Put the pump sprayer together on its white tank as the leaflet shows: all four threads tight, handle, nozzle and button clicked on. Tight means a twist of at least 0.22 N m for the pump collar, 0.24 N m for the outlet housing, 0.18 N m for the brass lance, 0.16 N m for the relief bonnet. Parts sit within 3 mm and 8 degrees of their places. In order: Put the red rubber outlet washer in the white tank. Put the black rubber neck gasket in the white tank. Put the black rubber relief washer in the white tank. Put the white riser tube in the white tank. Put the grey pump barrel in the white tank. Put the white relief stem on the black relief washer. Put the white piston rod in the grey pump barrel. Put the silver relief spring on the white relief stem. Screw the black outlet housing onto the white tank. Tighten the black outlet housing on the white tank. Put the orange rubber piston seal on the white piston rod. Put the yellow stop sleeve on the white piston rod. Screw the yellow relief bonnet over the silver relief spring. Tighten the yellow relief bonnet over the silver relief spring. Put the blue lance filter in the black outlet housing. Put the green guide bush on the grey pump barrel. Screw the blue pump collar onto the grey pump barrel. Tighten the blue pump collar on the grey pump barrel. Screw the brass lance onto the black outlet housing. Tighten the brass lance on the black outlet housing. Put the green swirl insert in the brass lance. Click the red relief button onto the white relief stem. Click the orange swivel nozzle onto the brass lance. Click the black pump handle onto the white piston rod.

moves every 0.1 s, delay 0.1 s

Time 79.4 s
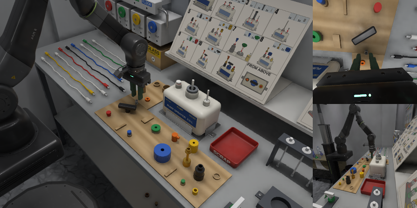C540 R479674463500600500422500562025e431538444

hold
hold
hold
hold
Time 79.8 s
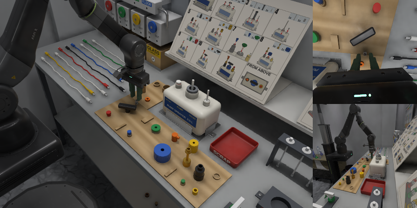C540 R479675463500600500421500562025e431539445

hold
hold
hold
R500499499
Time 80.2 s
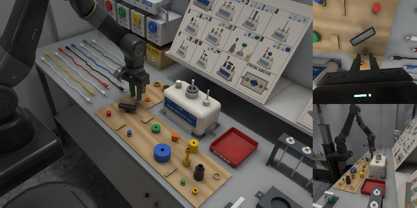C540 R479675463500600500421500562025e431539445

hold
hold
hold
R500509501
